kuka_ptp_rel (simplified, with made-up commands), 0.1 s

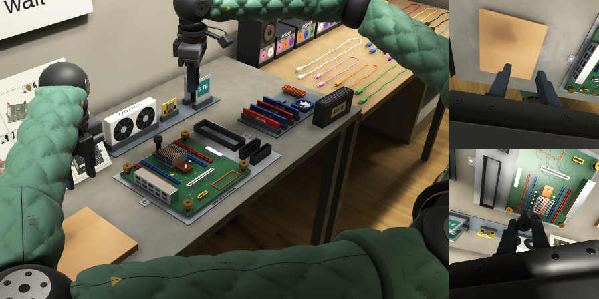R joints 98 31 -84 99 -83 98 -139, 776 -45 227, 0 0 -100, -47 88 0, 22. L joints 105 57 -100 106 -81 91 -136, 758 337 174, 0 0 -100, -6 -100 0, 42. Torso joints 629. Camera 50 830 823, 48 -67 -57, -80 -60 3

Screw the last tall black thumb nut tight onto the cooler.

R: PTP_REL {A1 -0.65, A2 -1.30, A3 -0.44, A4 0.68, A5 -0.66, A6 -0.76, A7 -2.49}
R: GRIP(0.3)
